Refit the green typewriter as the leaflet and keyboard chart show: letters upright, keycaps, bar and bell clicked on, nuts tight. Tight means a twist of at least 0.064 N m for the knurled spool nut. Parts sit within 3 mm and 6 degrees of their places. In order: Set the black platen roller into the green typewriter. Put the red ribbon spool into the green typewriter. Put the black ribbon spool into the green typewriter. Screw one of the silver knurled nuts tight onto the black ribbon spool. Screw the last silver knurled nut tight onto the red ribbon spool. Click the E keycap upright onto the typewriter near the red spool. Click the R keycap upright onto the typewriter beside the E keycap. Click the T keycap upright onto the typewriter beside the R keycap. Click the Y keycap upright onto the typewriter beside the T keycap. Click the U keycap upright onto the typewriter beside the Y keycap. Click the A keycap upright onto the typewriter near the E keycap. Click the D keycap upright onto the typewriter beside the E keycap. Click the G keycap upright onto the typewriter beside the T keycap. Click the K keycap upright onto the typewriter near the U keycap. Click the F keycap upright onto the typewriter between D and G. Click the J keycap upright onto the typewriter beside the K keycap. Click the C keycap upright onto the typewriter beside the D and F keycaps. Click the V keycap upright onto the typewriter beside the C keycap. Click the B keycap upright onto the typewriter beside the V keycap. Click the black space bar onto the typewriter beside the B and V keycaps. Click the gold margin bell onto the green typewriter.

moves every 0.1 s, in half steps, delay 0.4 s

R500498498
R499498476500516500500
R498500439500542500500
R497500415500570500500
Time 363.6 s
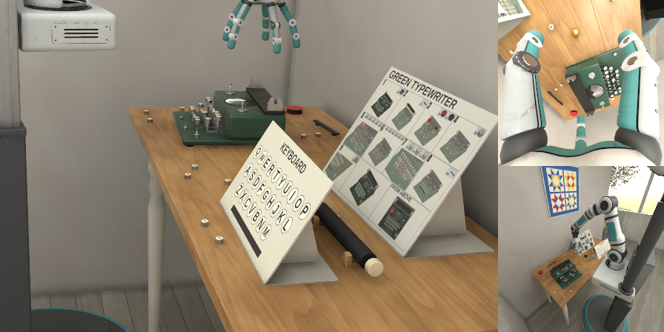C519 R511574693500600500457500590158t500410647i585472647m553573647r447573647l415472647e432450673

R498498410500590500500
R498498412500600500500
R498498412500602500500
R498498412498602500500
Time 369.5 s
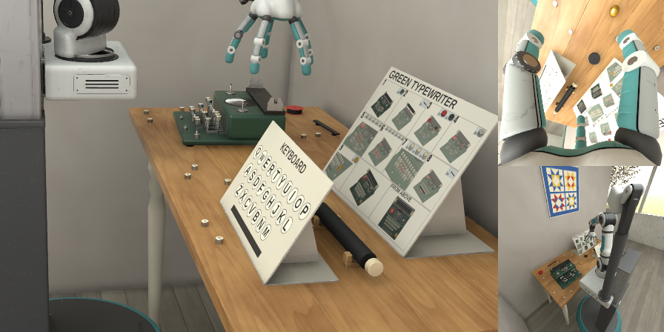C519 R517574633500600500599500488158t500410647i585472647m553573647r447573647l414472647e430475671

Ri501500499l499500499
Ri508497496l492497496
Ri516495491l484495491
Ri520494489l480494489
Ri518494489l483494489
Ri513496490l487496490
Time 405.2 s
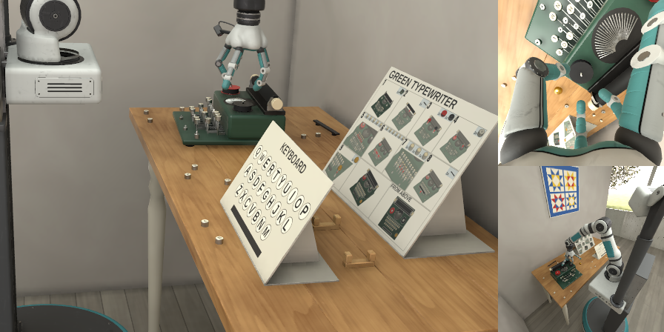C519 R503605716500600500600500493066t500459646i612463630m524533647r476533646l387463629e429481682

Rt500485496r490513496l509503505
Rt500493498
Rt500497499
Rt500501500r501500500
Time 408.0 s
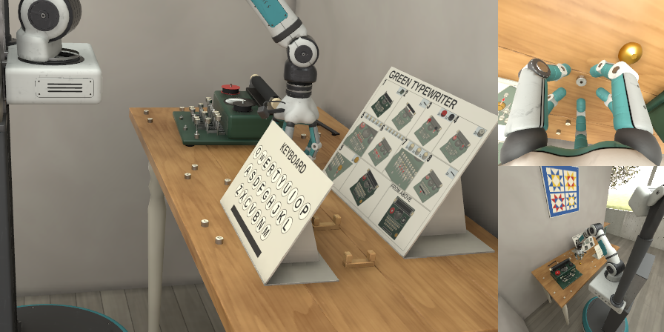C519 R535637668500600500533500595056t500462647i534489647m521529647r479528647l467489647e461504667

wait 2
R498514501t500503500i497501500m499498500r502498500l503501500
R498528501t500506500i494502500m496495500r504496500l506502500
R498526501t500509500i491503500m495492500r506493500l509503500
R497512499t500510500i489504500m493491500r506491500l510503500
R497502499t500511500i488504500m493490500r507490500l511503500
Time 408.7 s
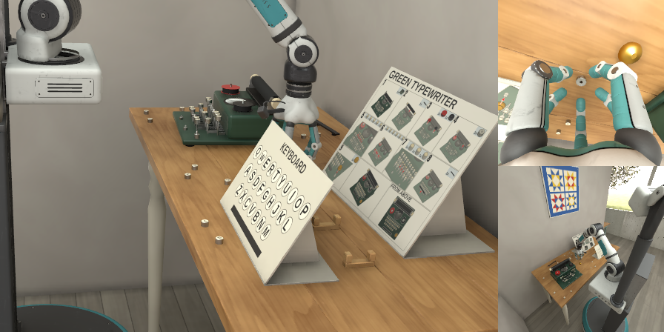C519 R535637668500600500533500594053t500465647i533489647m520528647r480527647l467490647e461503667

Rt500511500i488504500m493490500r507490500l511503500
Rt500509499i493502499m496495499l511503499
Ri494502499m496495499r504495499l506502499
Rt500502499i496501498m497496498r502497498l503501498
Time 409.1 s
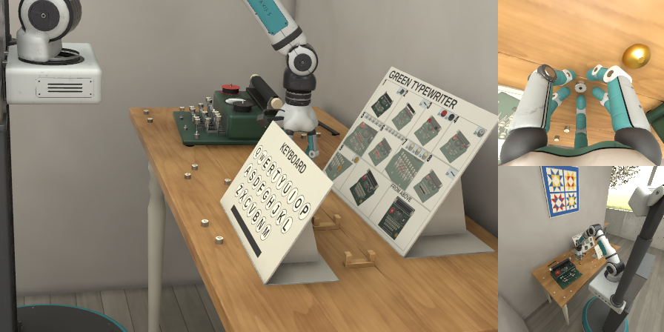C519 R535641668500600500533500594036t500474647i525492647m515521647r485521647l475492647e463506667

Rt500506497i490503495m494491495r505492495l507503495
Rt500510494i485505491m491487491r509488491l513505492
R499500498t500511493i485505490m491487490r509487490l514505491
R499496498500498500500t500510494i485505491m491487491r509487491
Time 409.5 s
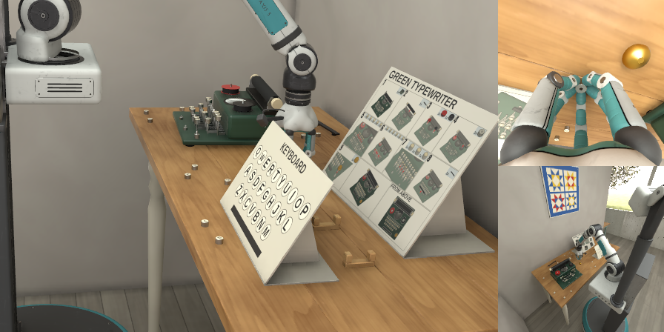C519 R535641668500600500533500594017t500484647i515495647m510514647r491513647l485495647e463506667

R496476502500494500500i486505492
R493450509500486500500m492488492
R482430525500460500500
R470424543500430500500
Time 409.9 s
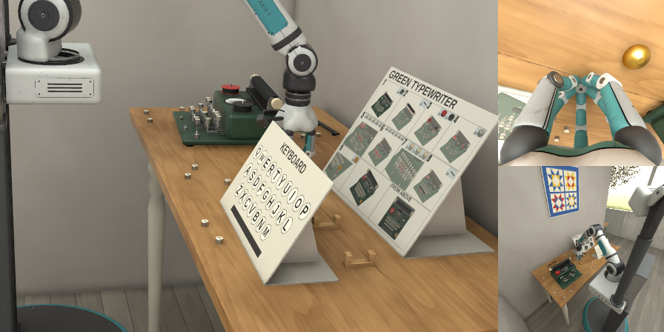C519 R535642668500600500533500594014t500485646i513495646m509512646r491512646l486495646e463506667

R461430558500412500500
R457438564500404500500
R455446569500402500500
R452450572500402500500
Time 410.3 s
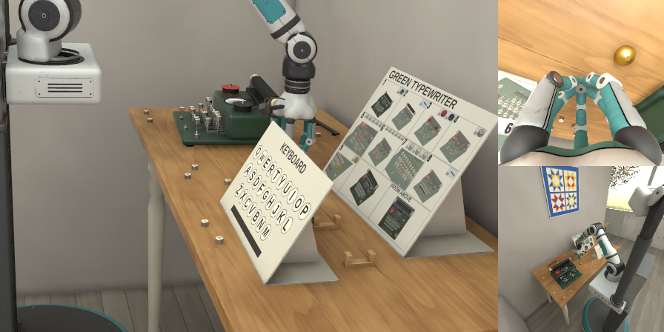C519 R533633671500600500518500598014t500485646i514495646m508512646r492512646l486495646e458501668

R451456573500402500500i486506491m493487492r507487492l513505493
R449458574501402502500
R449462574501402502500
R449468576501404502500
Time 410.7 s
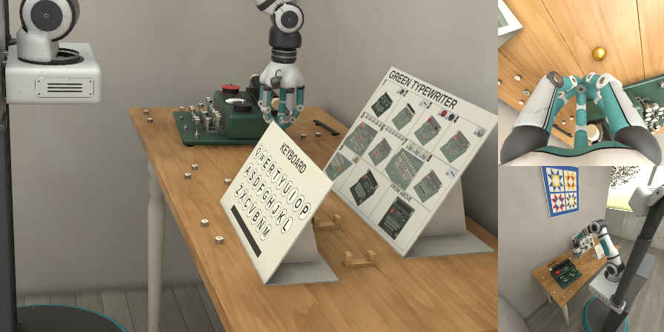C519 R524619684500600500451500587014t500485646i514495646m508512646r492512646l486495646e447491674

R451478573500418500500
R455492567500434500500
R469512544503460501500
R484528520503484501500
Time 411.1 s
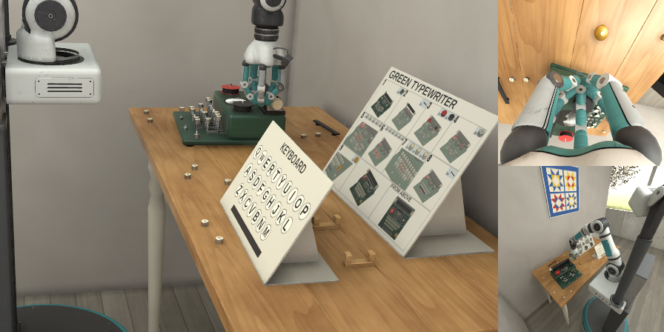C519 R514610701500600500405500531014t500485646i513496646m509512646r491512646l486495646e436484679

R495522504
hold
hold
hold
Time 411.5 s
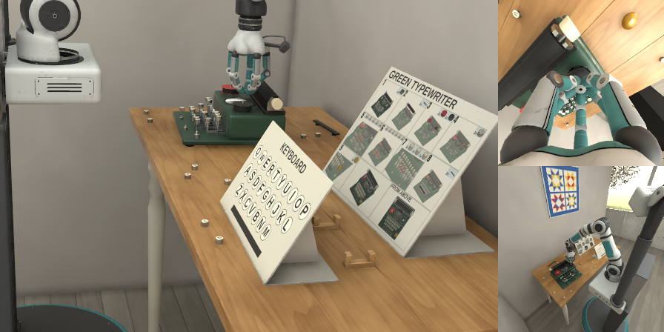C519 R505609715500600500402500482014t500485646i513496646m509512646r491512646l486495646e431483683

R499498498
hold
R499500498
R498504496
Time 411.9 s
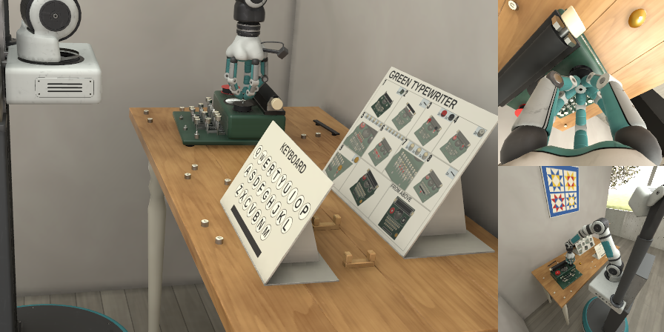C519 R504612716500600500402500481014t500485646i513496646m509512646r491512646l486495646e432483684

R497508497
R495508498
R496506500
R497506499
R498504496
hold
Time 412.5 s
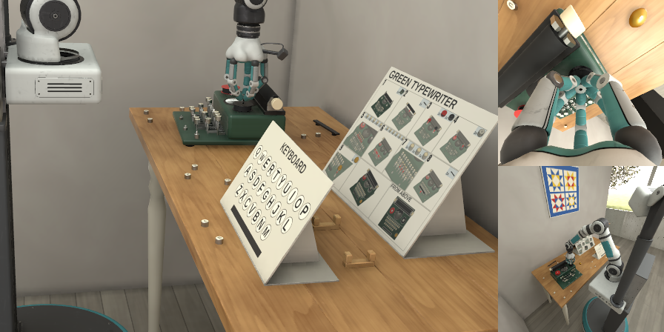C519 R504613716500600500402500481014t500485646i513496646m509512646r491512646l486495646e433484684

hold
hold
hold
hold
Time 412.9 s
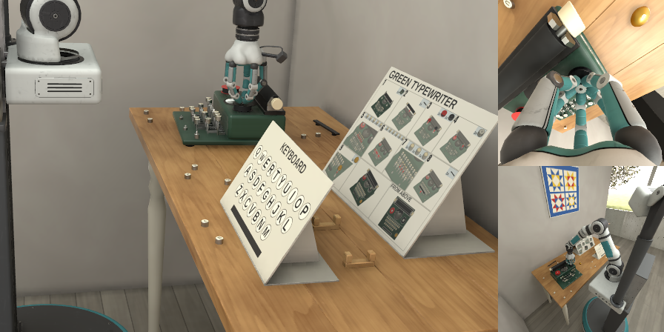C519 R504615716500600500402500481014t500485646i513496646m509512646r491512646l486495646e434484685

R497500497i486504492l513506492
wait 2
R498500496500544500500
R498502496500588500500
R498502496500606500500
R498502496501606502500t500511494i487506492r506487492l514504491
R498502496501606502500
R498502496500608500500
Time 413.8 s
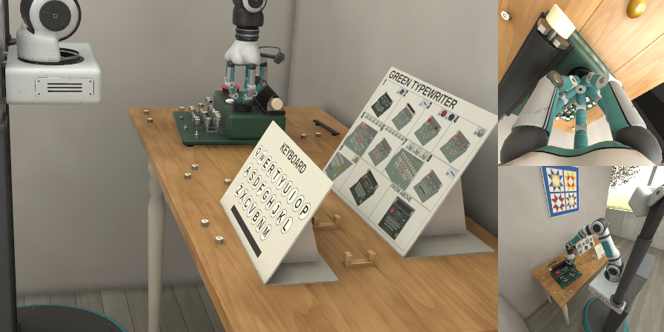C519 R504615716500600500400500503014t500485646i513495646m509512646r491512646l485495646e434484685

R498502496500608500500
R498502496500606500500i488507492r506486492l514503492
R498502496500606500500
R498502496500608500500
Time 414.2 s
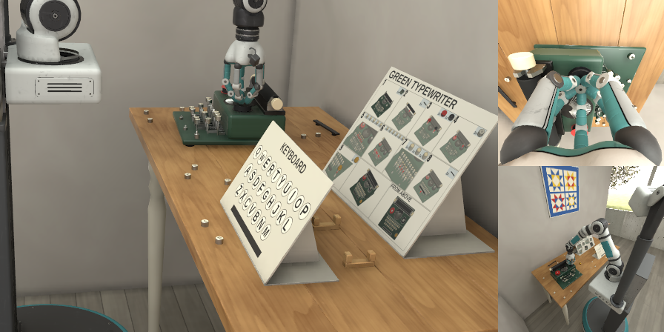C519 R504615716500600500432500573014t500485646i513494646m509512646r492513646l485496646e434484685

R498502496500608500500
R498502496501606502500
R498502496501606502500r505485492
R498502496500608500500
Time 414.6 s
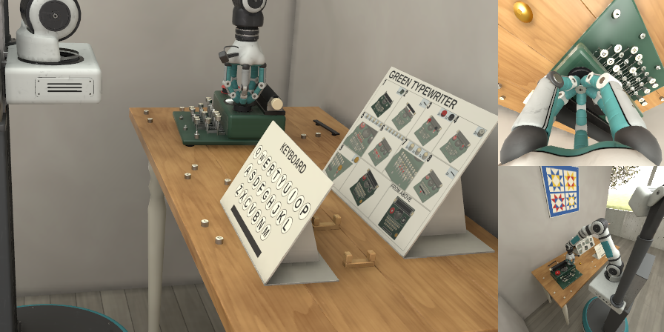C519 R503615716500600500505500600014t500485646i513495646m509512646r491513646l486496646e434484685

R498502494500606500500
R498502494500606500500
R498502494500608500500
R498502494500608500500
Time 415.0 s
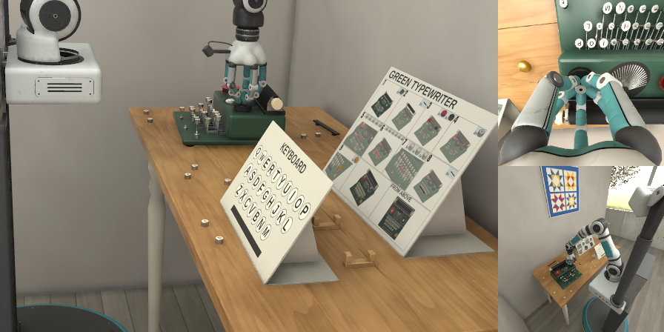C519 R504615716500600500575500566014t500485646i513495646m509512646r491512646l486495646e434484685

R498502494501606502500
R498502494501606502500
R498502494500606500500
R496502495500608500500
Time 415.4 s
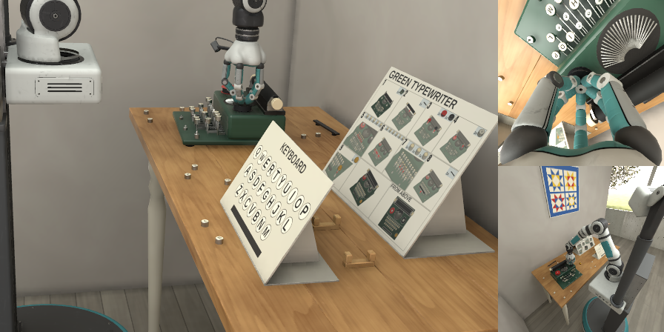C519 R504615716500600500600500492014t500485646i514496646m509512646r491512646l486495646e434484685

R497502497500608500500
R498502496500606500500
R497502497500606500500i486505492r507488492l512506493
R497502497500608500500
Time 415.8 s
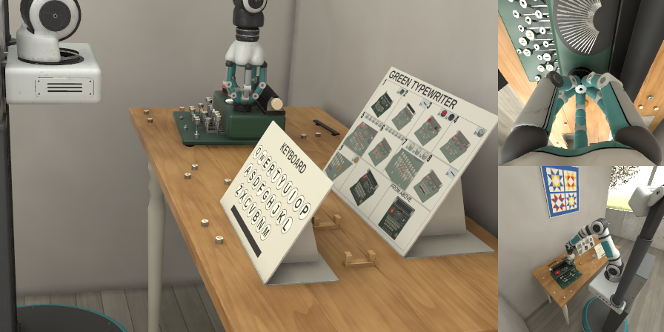C519 R504615716500600500564500423014t500485646i514496646m509512646r491511646l486494646e434484685

R498502496501608502500
R498502496501606502500
R497502497500606500500
R497502497500578500500
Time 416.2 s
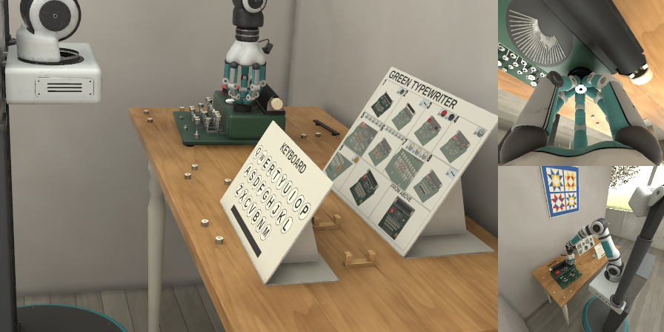C519 R504615716501600500489500401014t500485646i514496646m509512646r490511646l486493646e434484685

R497502497500536500500i486503492r508489492l512508492
hold
hold
R498502496500500500500t500510494i487504493m494487492r508489493l511507493
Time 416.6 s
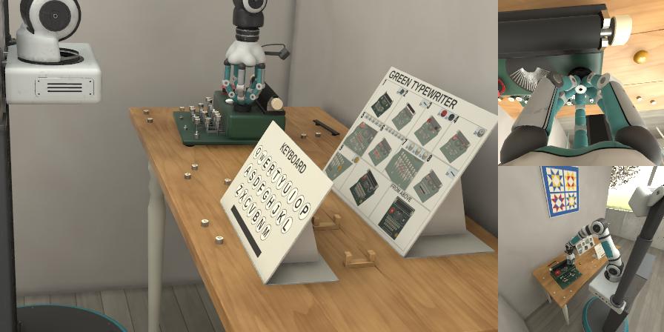C519 R504615716500600500423500436014t500485646i514496646m509512646r490511646l486494646e434484685

R498502496500502500500t500505498i493502497m497494497r504495497l506503497
R497502497500504500500t500499500i500501500m500500501r500499500l501500500
R497502497500500500500i501500500m500501500r499500500l499500500
R498504496500488500500m500501500r499500500
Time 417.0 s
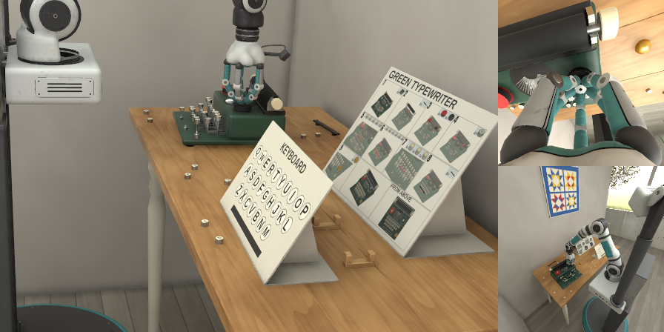C519 R504615716500600500418500443014t500485646i514496646m509512646r491511646l486494646e434484685

R498504496500450500500t500500499i501500499m501501499r499501499l499500499
R498500496500412500500t500499499r499502499l499500499
R498500496500396500500t500497500i503498500m503503500r498503500l497500500
R499500498500392500500t500497500i503498500r499503500l497500500
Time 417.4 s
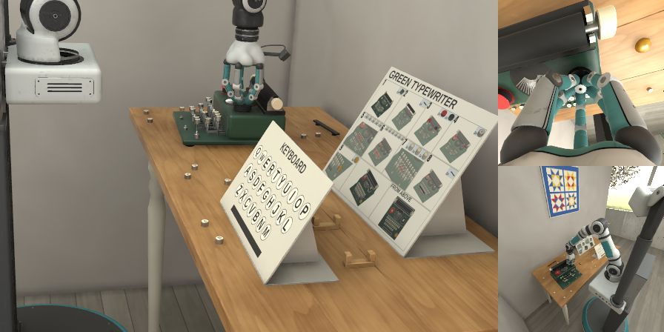C519 R504615716500600500417500444017t500483647i515495647m509513647r490512647l485493646e434484685

R497498499500392500500i503498500l498500500
R497498499500394500500t500498500
R499498498500394500500t500499500i501500500m501501500
R501498497500392500500t500501500l501500500
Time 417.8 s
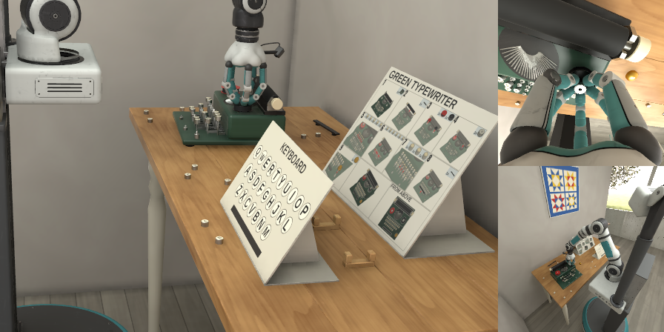C519 R504615715500600500466500406021t500481646i517495646m510515646r488514646l482493646e434484685

R499500498500392500500i499500500
R499498498500394500500i500500501l500500501
R499498498500394500500r499501501
R499498498500394500500l499500500
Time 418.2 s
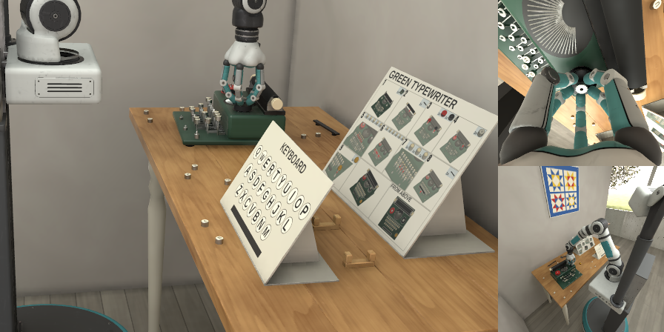C519 R503615716500600500544500410025t500479646i519494646m511517646r488516646l481493646e434484685

R498500496500394500500i501499500
R498500496500392500500
R498498496500392500500
R497498499500394500500
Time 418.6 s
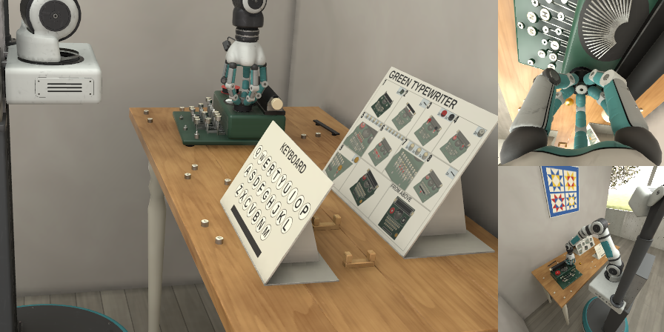C519 R504615716500600500595500469024t500480646i519494647m512517646r488516646l481493647e434484685

R497498499500394500500
R499498498500394500500
R499498498500394500500
R499498498500394500500t500499500
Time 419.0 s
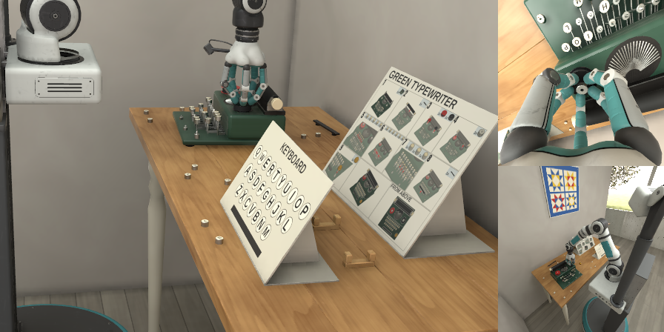C519 R504615715500600500588500547025t500480646i520494646m512517646r487516646l481493646e434484685

R499498498500392500500t500499501
R498498496500392500500
R498498496500394500500
R499498498499394498500l499501501
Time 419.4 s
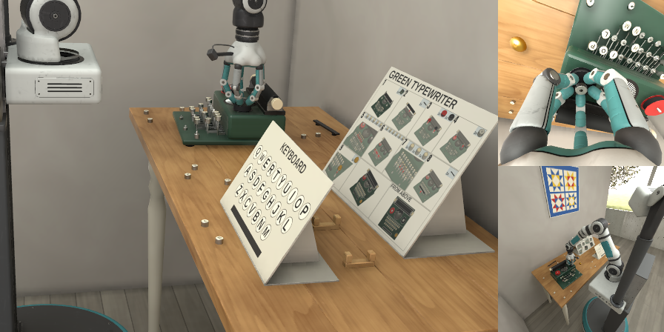C519 R503615716500600500528500596025t500480646i520493646m512517646r487516647l481493646e434484685

R499498498499394498500
R497498499500394500500
R498498496500392500500
R498498496500392500500
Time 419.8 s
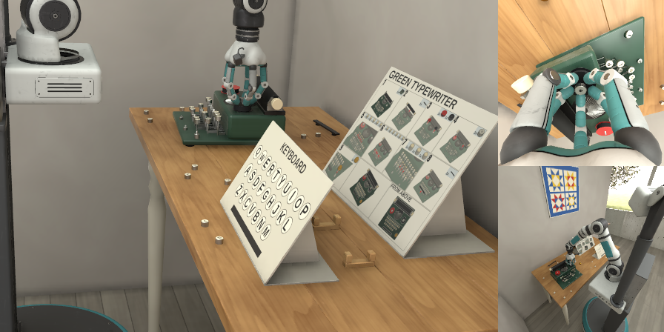C519 R504615715500600500450500587025t500479647i520493646m512517646r487516647l481493646e434484685

R499498498500394500500
R499498498500422500500
R499500498500464500500
Rr500501500
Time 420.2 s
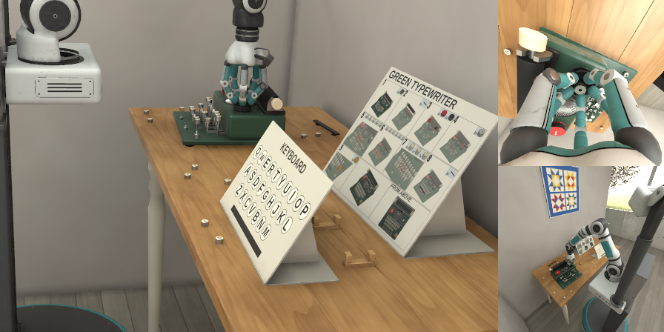C519 R504615715500600500403500524025t500479647i520493646m512517646r487516647l480494647e434484685

hold
R497498497t500501500r501500500l501500500
R497498497502498499500t500504500i497501500m499498501r503497500l504501500
R499496498502494499500t500506500i496502500m498497501r503496500l505502500
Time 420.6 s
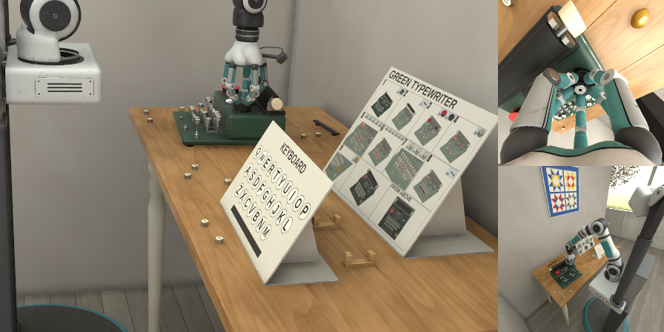C519 R504615716500600500402500479025t500479647i520493646m512517646r487516647l480494647e434484685

R499494498500492500500t500506500i495502500m498496500r503496500l505502500
R499496498500492500500t500502500i495502500m497495500r503496500l506502500
R497498499500520500500t500500499i495501500m497495500r503496500l501500499
R497498497500564500500t500505498i496501498m498497498r503496498l506501497
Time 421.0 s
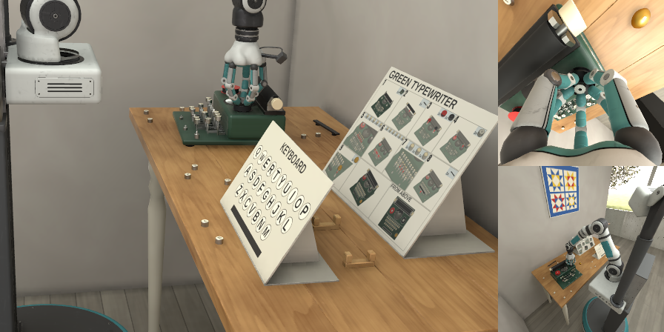C519 R503615716500600500402500478024t500480647i520494646m512517646r488516647l481494647e434484685

R498498496500594500500t500510495i491503494m495494494r505492494l511503493
R499498498500602500500t500514493i486505490m492490491r508488490l517505490
R498498496500604500500m491490492r509487491l518504490
R498496496500604500500
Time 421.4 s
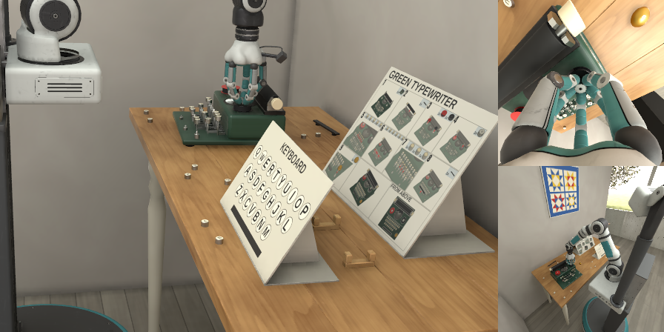C519 R503615716500600500401500487016t500483647i515495648m509512648r491513648l484495648e434484685

R498496496500602500500l517502491
R498496496500602500500r509487491
R498496496502604499500
R498496496502604499500
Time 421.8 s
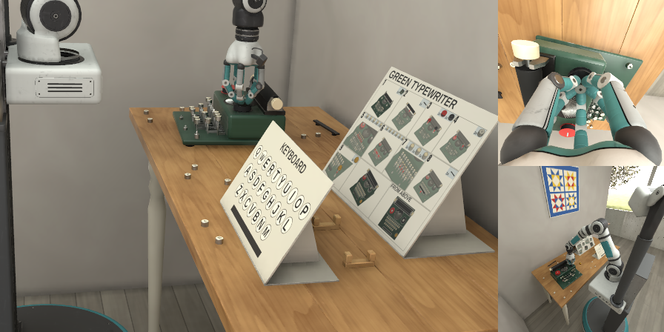C519 R503615716500600500419500559013t500485647i514496646m509511645r491512646l485497647e434484685

R498496496501602502500
R498496496501602502500i487502493l517501491
R498496496500604500500
R498496496500604500500
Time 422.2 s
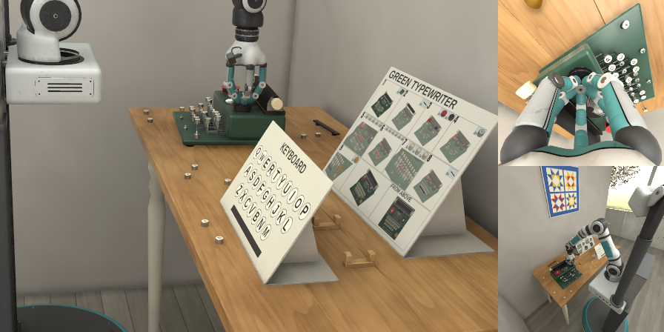C519 R503615716501600500483500599014t500485647i514497646m509511646r491513647l485497647e434484685

R498498496500604500500
R498498496500604500500
R498496496500602500500
R498496494500602500500
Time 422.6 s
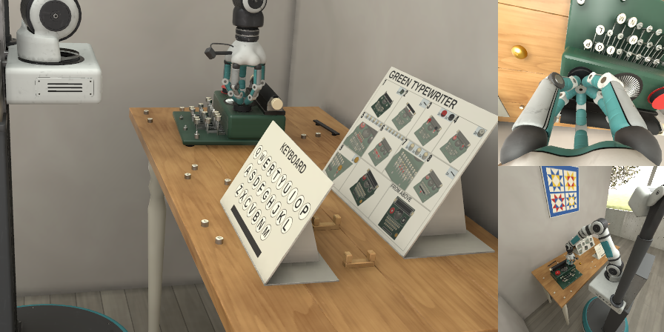C519 R504615716500600500557500582014t500486647i514497646m509512646r491513646l485497647e434484685

R496498495500602500500i486502492m490491493l517500491
R497498497502604499500
R497498497502604499500
R497498497501604502500
